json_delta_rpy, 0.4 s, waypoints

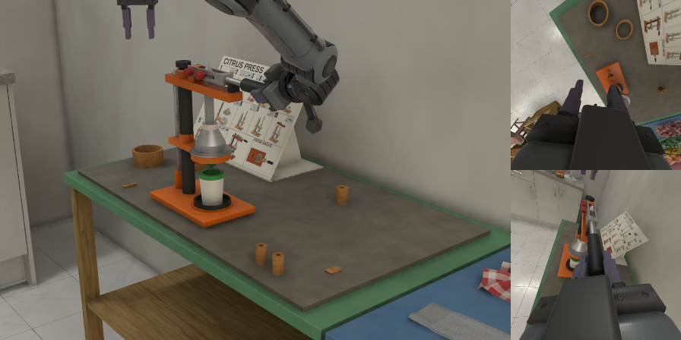R 437 -235 1120, 18 95 -27, 86 -1 51, 29. L 415 244 1182, 0 0 -100, 80 -60 0, 47. Base. Camera -473 -1411 1467, 57 75 -33, 80 -60 -1

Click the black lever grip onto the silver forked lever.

{"right": {"position": {"x": -1.5, "y": -1.3, "z": -0.1}, "rotation": {"roll": 0.4, "pitch": 0.1, "yaw": 0.4}, "grip": 0.00}, "left": {"position": {"x": -0.2, "y": 0.6, "z": 0.1}, "rotation": {"roll": 0.1, "pitch": 0.0, "yaw": -0.1}}, "base": {"forward": 0.0, "left": -0.2, "turn_left": 0.0}}
